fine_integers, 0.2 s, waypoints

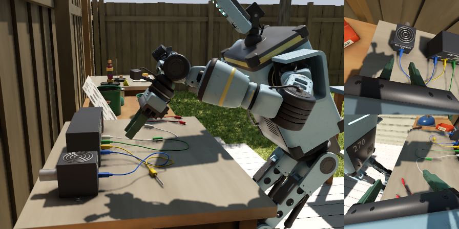R 400 -224 1035, -22 81 -54, 92 37 17, 110. L 648 452 1010, 62 0 -79, 0 -100 -1, 40. Base. Camera 688 1341 1281, -17 -96 -25, -99 17 0
39956,-22368,103468,-11898,-19390,-8441,11000,64770,45182,100980,-29661,65,-10204,3976,0,0,0

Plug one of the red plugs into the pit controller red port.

40119,-22212,100844,-11494,-20177,-7437,11000,64764,45183,100951,-29689,91,-10197,3976,19,5,-5
